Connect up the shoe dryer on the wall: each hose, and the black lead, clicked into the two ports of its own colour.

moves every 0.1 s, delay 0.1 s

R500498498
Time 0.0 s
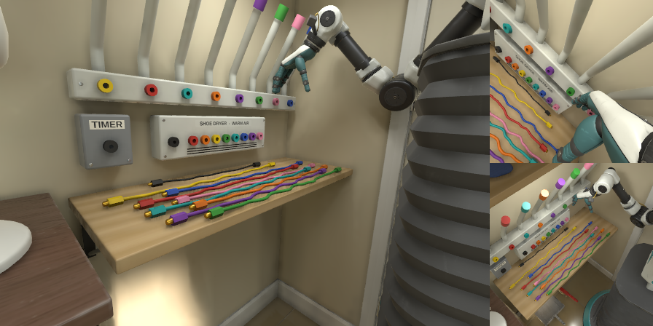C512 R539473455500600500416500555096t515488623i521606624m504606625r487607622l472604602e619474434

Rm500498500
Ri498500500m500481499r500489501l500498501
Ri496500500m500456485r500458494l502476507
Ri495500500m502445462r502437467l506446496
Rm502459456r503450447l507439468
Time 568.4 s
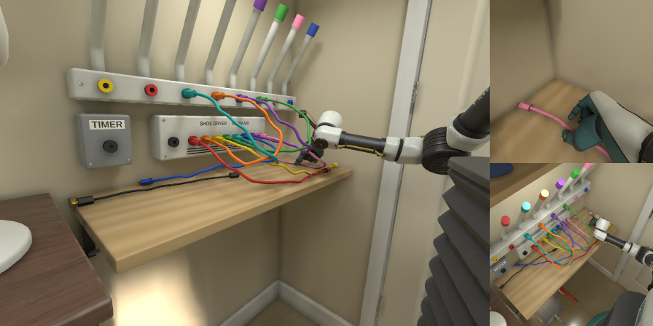C512 R555541486448582525550505586010t515529624i516564625m506543574r490540566l479539560e625513396

R494498528502504501500
R494498525501504501500
R496498517501503501500
R498498507
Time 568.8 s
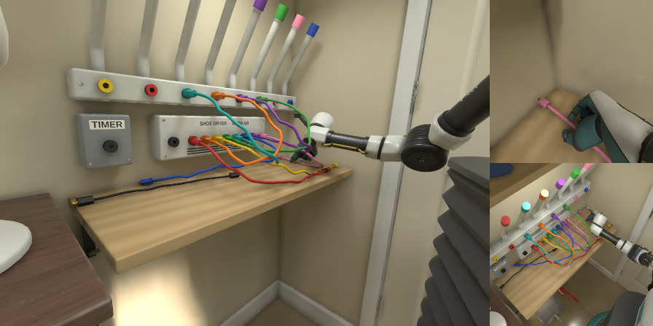C512 R553541496449581528554505584010t515529624i516564625m506543574r490540566l479539560e614511398

hold
hold
Ri499500500
R500498500t500499500i500501500
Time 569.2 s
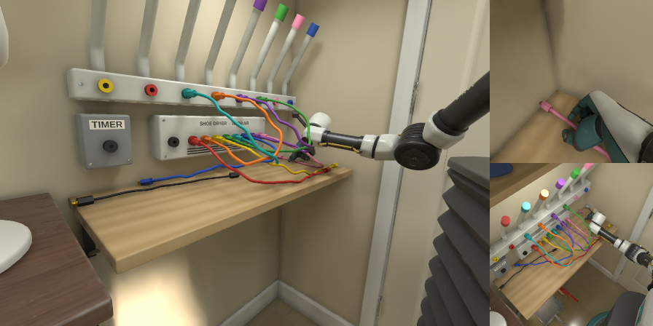C512 R553541497449581529555505584010t515529624i515564625m506543574r490540566l479539560e614512397

R498498504501502501500
R495498509502504502500i500502500
R492498513502505503500
R491498514502506503500
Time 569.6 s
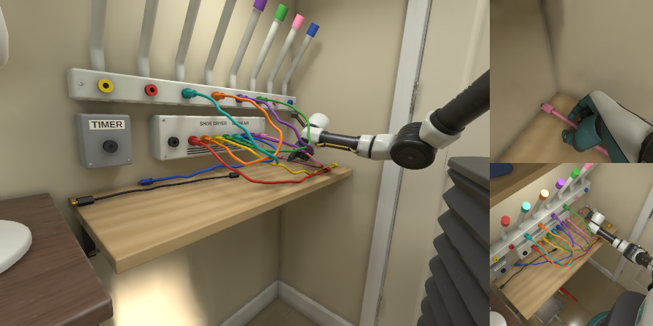C512 R551541501448579533558505581011t515528624i515565625m506543574r490540566l479539560e609511398

R492498514503506503500
R492498512503506503500
R494498509502504502500
R494497507502503502500
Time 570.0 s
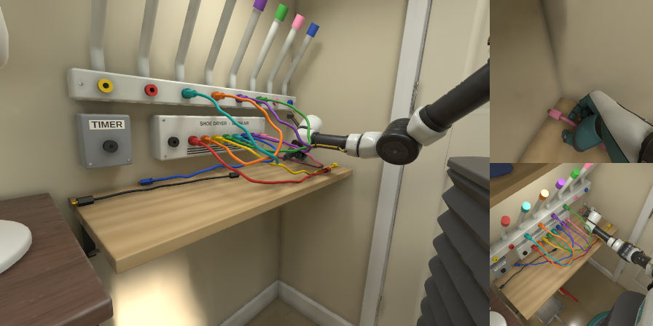C512 R548541506448576539564504577011t515528624i515566625m506543574r490540566l479539560e600508398

R497498504501502501500
hold
hold
hold
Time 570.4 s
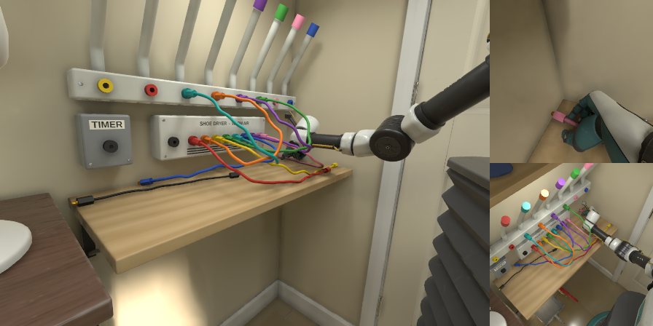C512 R548541507448576540565504576012t515528624i515566625m506543574r490540566l479539560e598507399

hold
hold
R501497499
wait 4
R498497496500501500500t500505500i500496500
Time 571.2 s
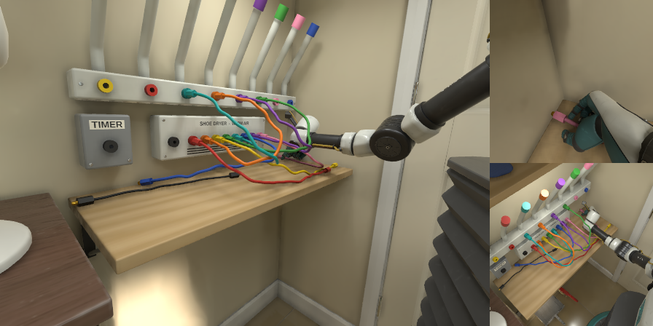C512 R548541507448576540565504576012t515528624i515566625m506543574r490540566l479539560e598507399

R496497494500502500500
R493497492i500496500
R493498492501502500500t500504500i500495500
R494498493i500495500
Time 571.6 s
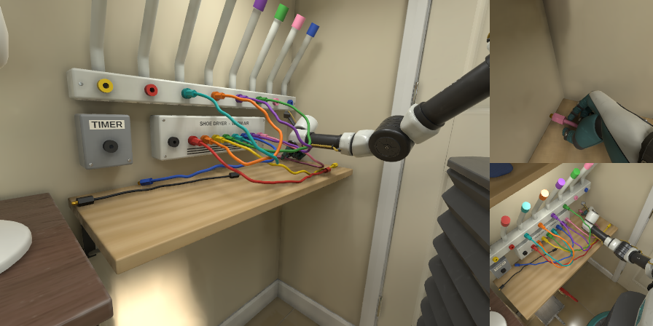C512 R546541505449576541566504575004t515533624i515562626m506543574r490540566l479539560e596507398

R496498495500502500500t500504500i501495500
R498498497t500504500i501494500
R499498498t500504500i501494500
Rt500504500i501494500
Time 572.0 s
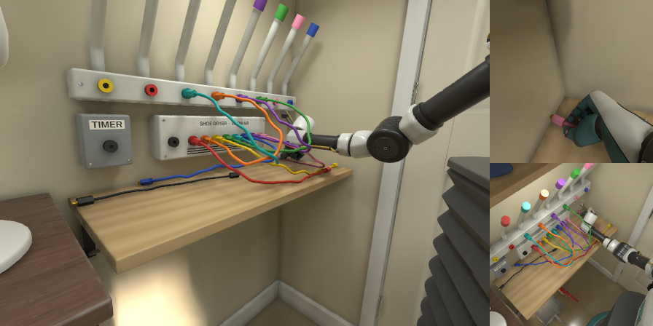C512 R545541504450576542568504574000t515536625i516557626m506543574r490540566l479539560e595507397

Rt500506500i501493499
Rt500507499i501495499
Rt500509499i500497499
Rt500508498i501492498m500500499r500500499l500500499
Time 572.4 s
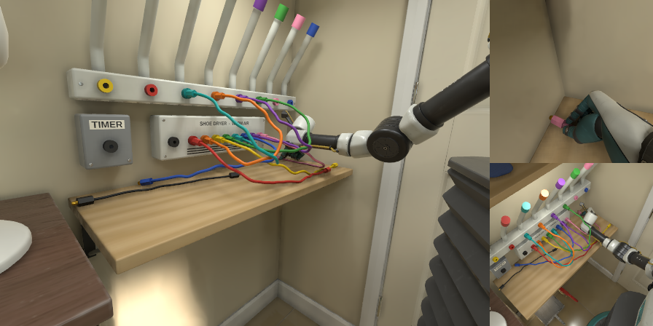C512 R545541504450576542568504574000t515537626i516555627m506543574r490540566l479539560e595507397

R499499500500501501500m500500498r500500498l500500498
R500499501500503501500m500500497
R500499502500505500500r500501498l500500498
R500499503500506500500m500500498
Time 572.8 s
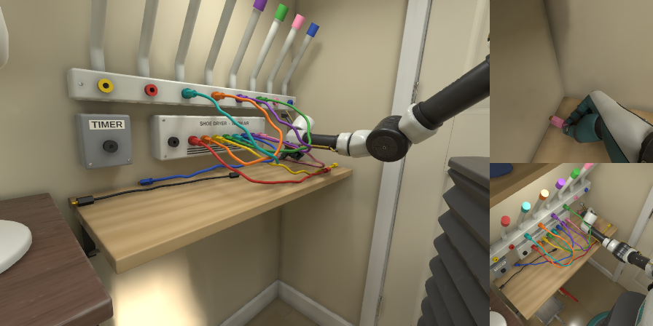C512 R545541505452576544571504571000t515537626i516555627m506543571r490541563l478539557e594506397

R500499503500506500500
R500499503501506500500r500500499
R500499503501505500500
R499499503501504500500
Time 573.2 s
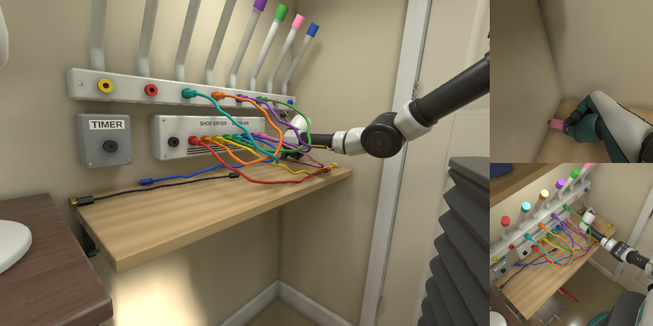C512 R546541506455576547575504566000t515537626i516555627m506544570r490541563l478539557e590504398

R499499502500503501500
hold
hold
R499499501
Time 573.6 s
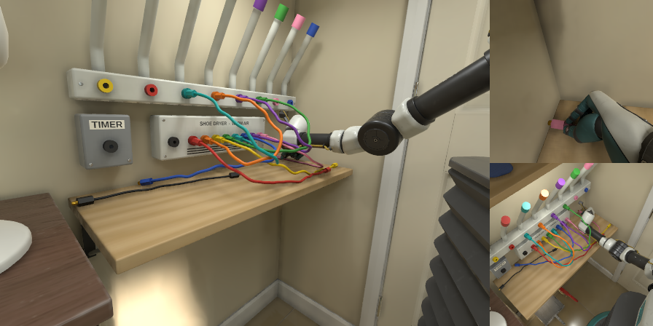C512 R546541507456576548577504564000t514537626i516555627m506544570r490541562l478539557e589503398

R500499502
R501499503
R501499503
hold
hold
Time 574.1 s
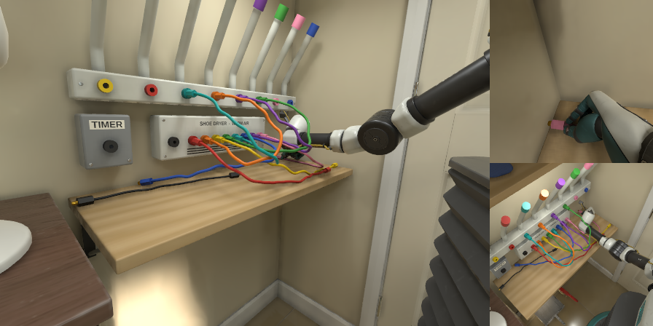C512 R546541507456576548577504564000t514537626i516555627m506544570r490541562l478539557e589503398

hold
hold
R500499502t502506498i501493498
Rt501501498i500499499m500500502r500500502l501500501
R501499503t502496499i500505499m500500503l501500502
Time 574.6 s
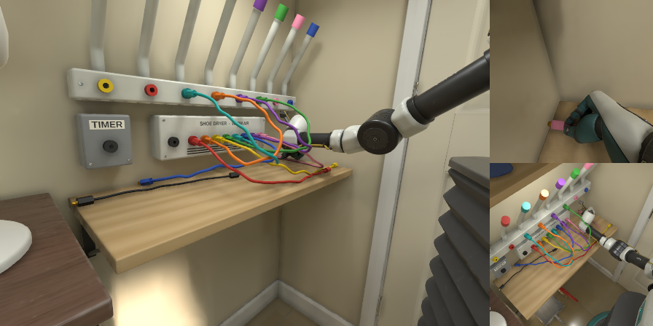C512 R547541508456576548577504564000t513536625i516555626m506543571r490541563l479539557e589503398

R501500503t502495499i499508499m500500504r500499503l500500502
Rt502494500i499508499r500500502l500500502
Rt502495500i499505500
Rt503496500i500501500
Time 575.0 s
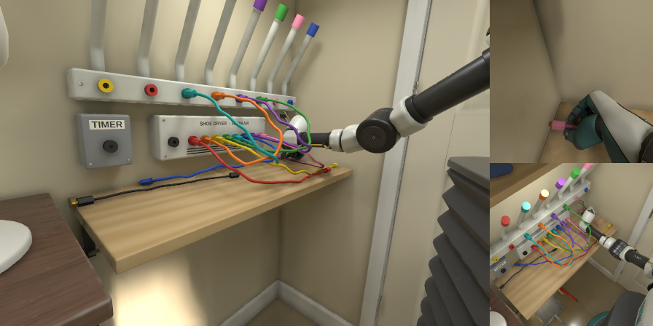C512 R547541509455575548577504564007t513532624i515563625m507544575r490541566l479539560e589502399

hold
Rt504497501
hold
hold
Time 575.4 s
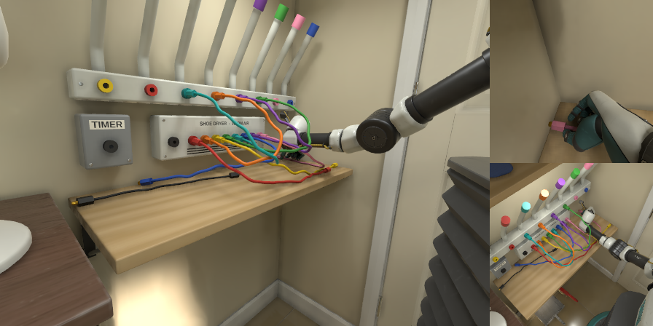C512 R547541509456575548577504564008t514530624i516562625m506544575r490541566l479539560e589502399

Rt504499501
R500497499500498500500
R500497500500493500500t504500501
R500497502501488500500
R500497502501486500500
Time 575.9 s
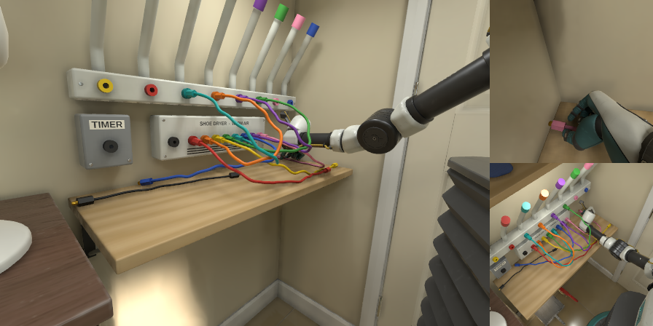C512 R547541509453576546574504568007t514530625i516562625m506544575r490541566l479539560e591503399

R499497502500486500500
R499497502500487500500
R499497502500489500500
R499497501501491500500
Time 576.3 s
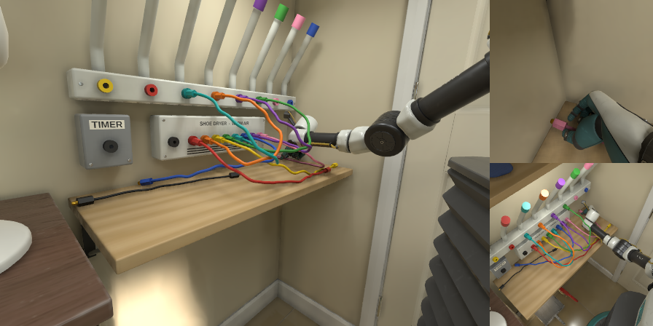C512 R546541509446576537561504579008t514530625i516562625m507544575r490541566l479539560e596504400

R499497501501494501500
Rt505501500
hold
R499498499500499500500
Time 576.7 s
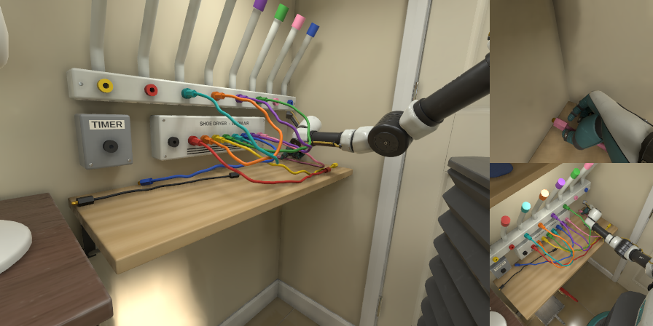C512 R546541510444575534555504583008t514530625i516562625m507544575r490541566l479539560e598504401

Rt505502499
hold
R501498499
hold
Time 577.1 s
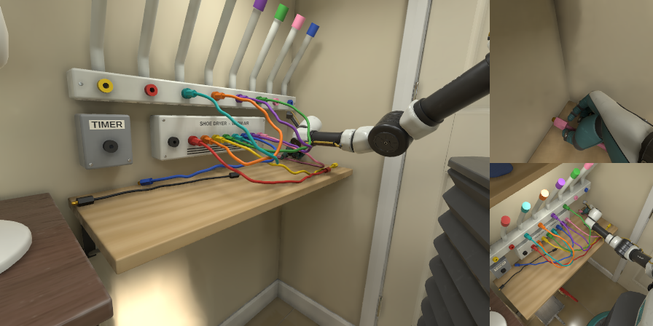C512 R546541510444576533555504584007t515530624i516562625m506544575r490541566l479539560e598504401

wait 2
Ri499501500
hold
Rt504502500
hold
Rt504499501i499504501
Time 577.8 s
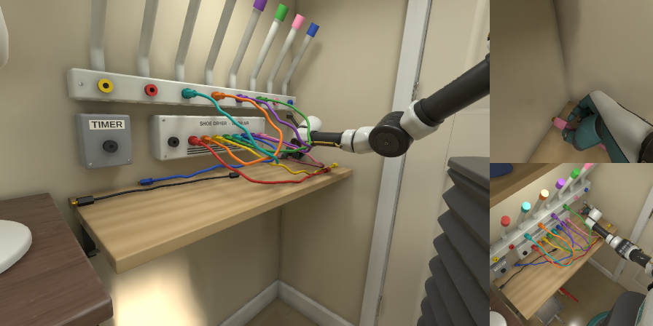C512 R546541510443575533555504584007t515531624i515562625m507544575r490541566l479539560e598504401

R501497499500497500500t504497501i499506501
R501497501500492500500
R501498502500488500500t502498500i499505500
R502498501500488500500t497499500
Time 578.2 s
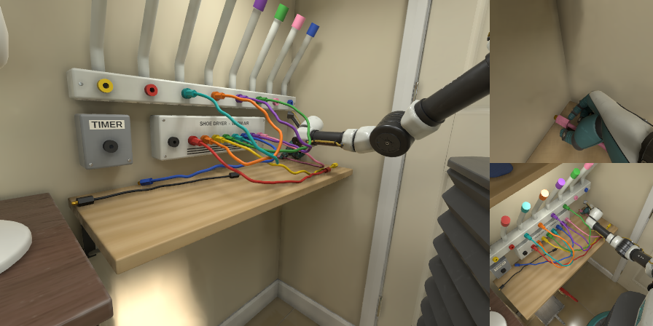C512 R546541510441575528547504588012t519528625i515566626m507544575r490541566l479539560e600504402

R501498498500491500500
R500498497t497500499
R498498496i500502500
R498498496
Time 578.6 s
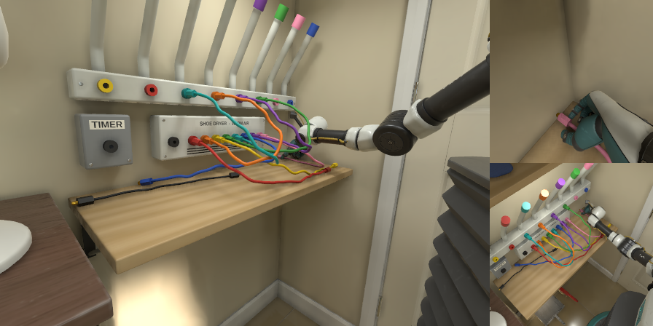C512 R546541510439576524540504591013t516528624i515569626m507544575r490541566l479539560e602503402

hold
R500498497t499500500i500499500
Ri500498500
Ri500497500
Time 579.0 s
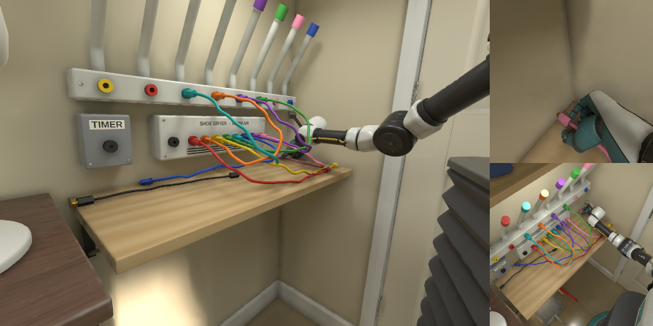C512 R546541509439576524540504591014t515527624i515569626m507544575r490541566l479539560e602504402

hold
Ri500497499
hold
R500498498500501500500i500497499
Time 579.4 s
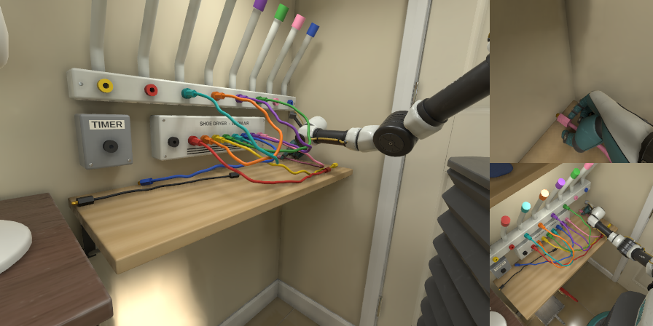C512 R546541509439576524540504591012t515527624i515567625m507543575r490541566l479539560e602504402

R499497498500506500500i500498500
R497497498500511500500
R496497499500514500500
R496497499501514500500i500500501
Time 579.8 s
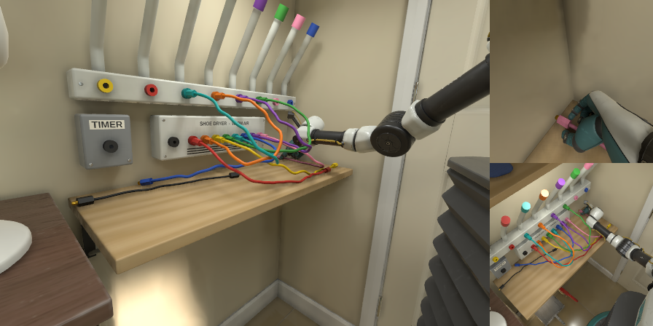C512 R545541510442576530550504586012t515527624i515565625m507543575r490541566l479539560e598504401

R496497499501514500500i500501500
R496498498500513500500
R497498499500511500500
R498497499500508500500
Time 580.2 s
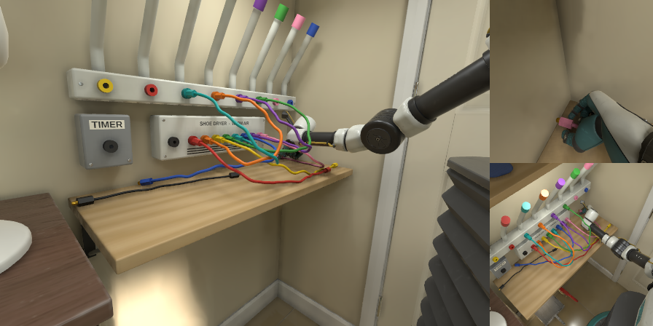C512 R543541510448576540565504576012t515527624i515566625m507544575r490541566l479539560e591501400

hold
R501497498
hold
hold
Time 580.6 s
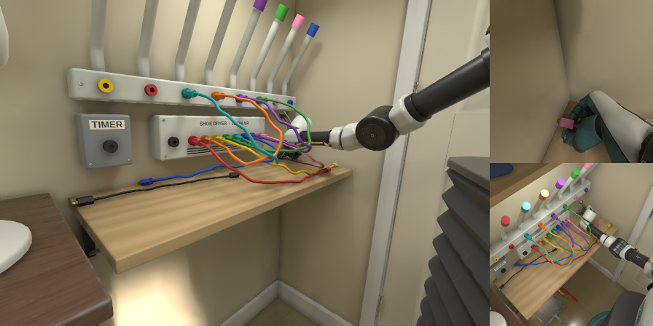C512 R543541510449576541567504574012t515527624i515566625m507544575r490541566l479539560e589501400

hold
hold
R501498498t500504500i500496500
R501499498
Rt500504500i500496500
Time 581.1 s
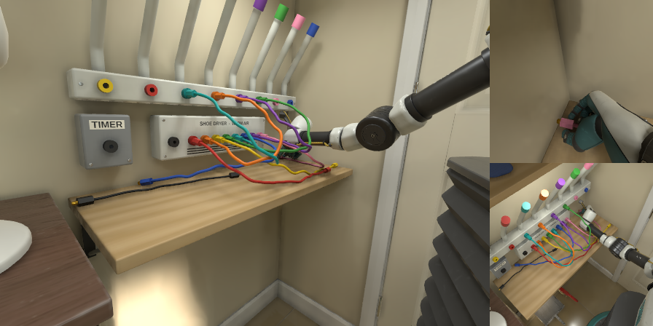C512 R543541510449576541567504574008t515530624i515564625m507544575r490541566l479539560e589501400

Rt500503500i500501500
Rt500499500i500499500
Rt500503499i500495499m500500499l500500499
R500498497t501508497i501490497m500500497r500500497l500500497
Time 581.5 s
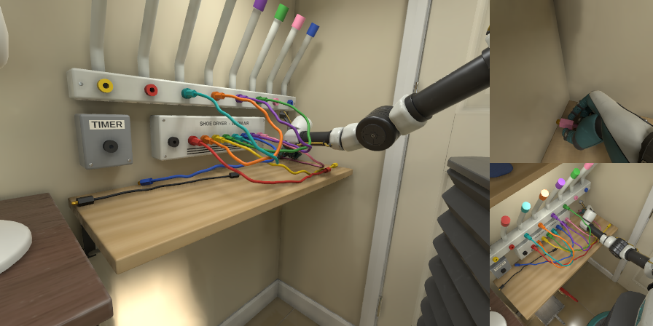C512 R543541510449576541567504574007t515531624i515563625m507544574r490541566l479539559e589501400

R499499495t501512497i502487496l501500497
R498498494t501511497m500500497r500500497
R498498493t501509497i502490497m500500497r500500497l501501497
R499498493t501510497i502489497m500500497
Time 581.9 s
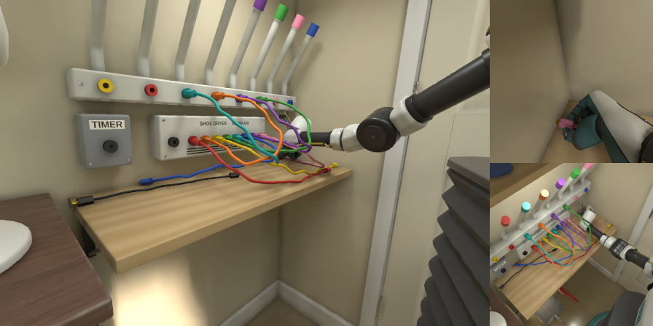C512 R543541509449576541567504574005t515533624i516562625m507544571r490541562l479539556e589502399

R499498494t500506498i500493498m500500497r500500497
R500498496t500503500i500496499m500500497r500500497l500500498
Rt500504499i500495498m500500497l500501498
Rt501506499i501493498m500500497r500501498
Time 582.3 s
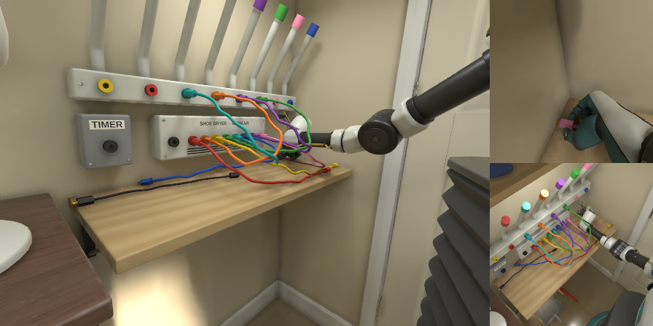C512 R542541508449576541567504574006t515532624i516562625m507544566r490541559l479541553e590503399

Rt501507498i501492498m500500497l500501499
Rt501509498i501491498m500501498r500501498l500501499
Rt502516495i502484495r499501499
Rt503526490i504474489
Rt504528488i505472487
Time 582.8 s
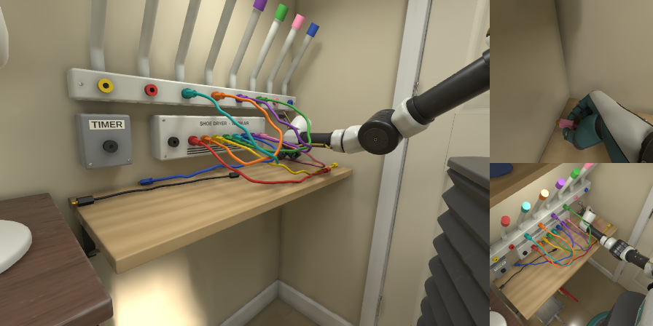C512 R542541508449576541567504574005t515533624i517561625m507545564r490542557l478542552e590503399

Rt504529488i505471487m500500499r500501499
R501498498i503472487l500500499
R504497496
R506496493t504529487
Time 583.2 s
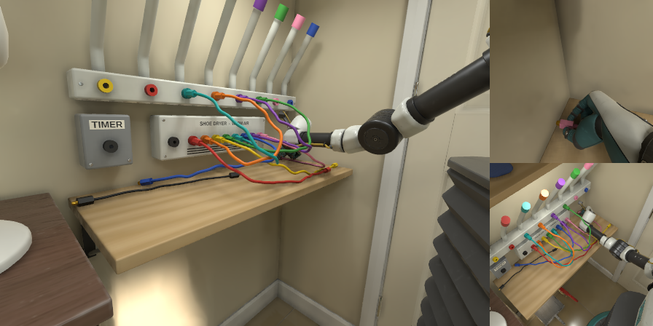C512 R542541508449575541567504575004t515534624i516560625m507545563r490543556l478542551e590503399

R509495491
R513491488
R520486483
R523483479
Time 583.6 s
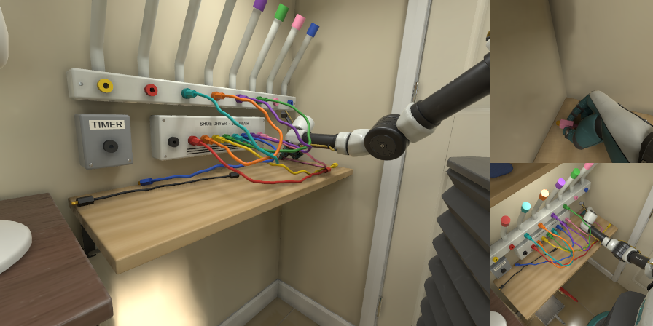C512 R547539504449576541567504574003t514534624i516561625m507545563r490543556l478542551e599508397

R523483479
R517487484
R510491490
R504495494
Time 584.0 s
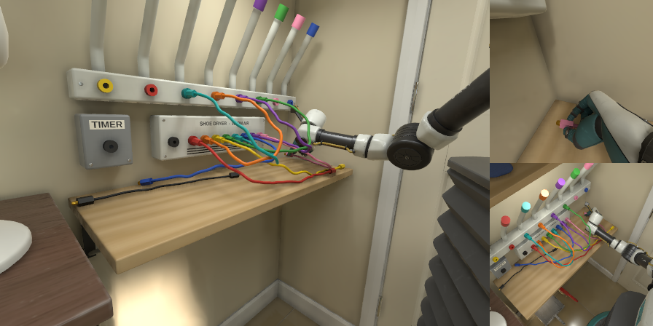C512 R553535498449575542567504574003t514534624i516561625m507545563r490543556l478542551e611512397

hold
hold
hold
R493503506
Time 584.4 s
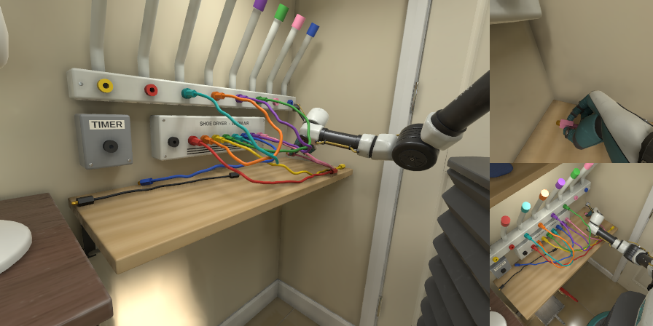C512 R553534497449576541567504574003t514534624i516561625m507545563r490543556l478542551e612512397

R485508513
R478511518t505528487
R478510517
R481508515
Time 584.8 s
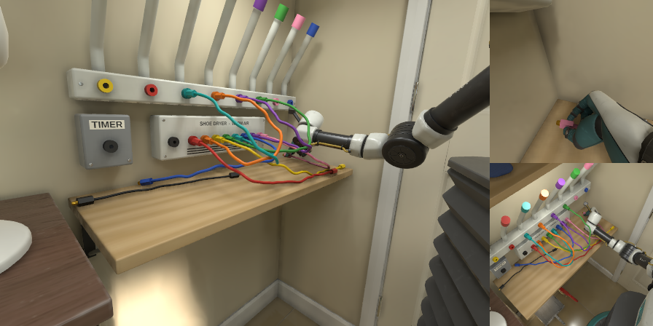C512 R548538503449576541567504574003t515534624i516561625m507545563r490543556l478542551e600509398

R485506512
R490504508
R493502505
hold
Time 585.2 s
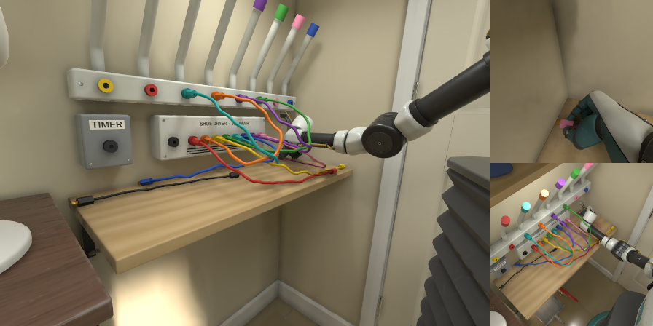C512 R543541508449576541567504574003t515534624i516561625m507545563r490543556l478542551e590503399

hold
hold
Rt504522492i504478491
Rt501508498i501492498
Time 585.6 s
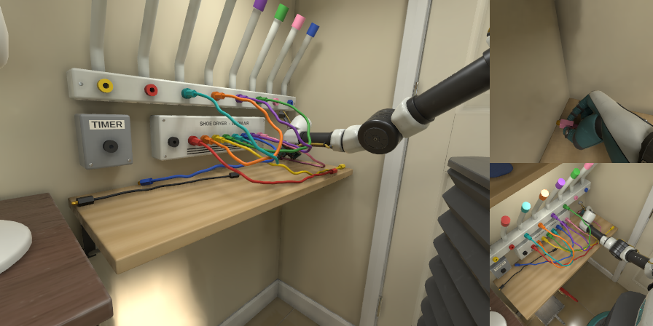C512 R542541508449576541567504574003t515534624i516561625m507545563r490543556l478542551e590502399

Rt500499500i499501500
Rt500497500i499503500
Ri500503500
hold
